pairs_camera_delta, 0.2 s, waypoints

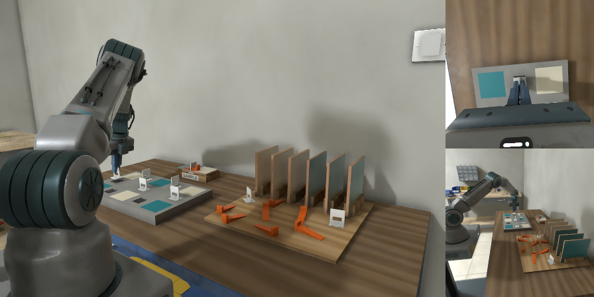R -399 76 1131, -19 92 36, 60 -18 78, 2. Base. Camera 1202, -2 -98 -21

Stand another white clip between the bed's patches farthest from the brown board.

position x=-1 y=+8 z=+3 rotation rx=+0.1 ry=+0.5 rz=+0.4 grip=-2 | base forward=+0 left=+0 turn_left=+0.0
